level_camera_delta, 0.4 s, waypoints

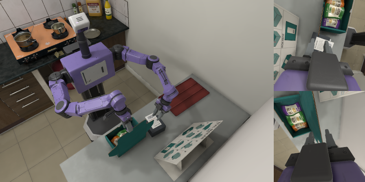R -57 887 436, 23 93 -29, 58 -37 -73, 40. L 127 1010 577, -37 88 -31, -62 2 78, 34. Base. Camera 1215, 0 78 62, 100 1 0

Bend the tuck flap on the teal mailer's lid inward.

R498532497500500500500 L469500469501500501500 B500500500
